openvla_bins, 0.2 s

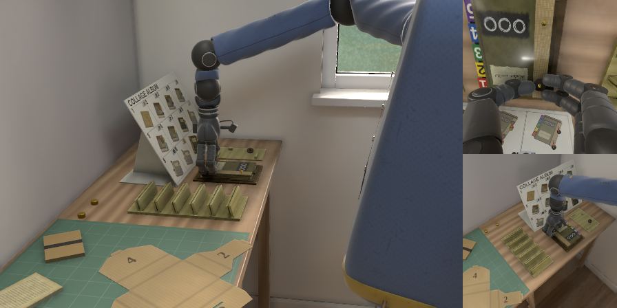R -65 51 1665, 2 94 35, -18 35 -92, 11, tips 0 -20 159, 15 14 160, -15 13 160. Base. Camera 654, -2 -94 -35

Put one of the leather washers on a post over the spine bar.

128 124 126 128 128 128 28 128 125 128 128 131 128 128 131 128 128 128 128
